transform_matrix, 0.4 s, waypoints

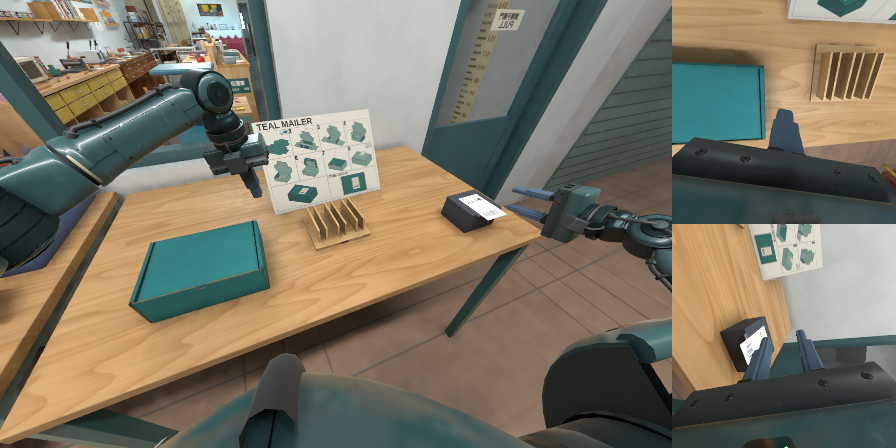R 463 -534 180, 94 26 -23, 22 6 97, 34. L 580 76 207, 8 -15 -99, -3 -99 14, 0. Base. Head -11 41. Camera 112 -17 491, 74 -15 -66, -20 -98 0
right matrix: -0.267 0.225 0.937 0.463 0.964 0.061 0.260 -0.534 0.002 0.973 -0.233 0.180; gripper: 0.034
left matrix: 0.996 -0.030 0.081 0.580 -0.018 -0.989 -0.145 0.076 0.085 0.143 -0.986 0.207; gripper: 0.000
base: 0.000 0.000 0.000
head: -0.199 0.719

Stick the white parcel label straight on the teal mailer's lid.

right matrix: -0.267 0.224 0.937 0.462 0.964 0.061 0.260 -0.534 0.001 0.973 -0.232 0.181
left matrix: 0.996 -0.030 0.082 0.580 -0.017 -0.989 -0.146 0.077 0.086 0.144 -0.986 0.207
base: -0.012 -0.036 -0.077
head: -0.198 0.719
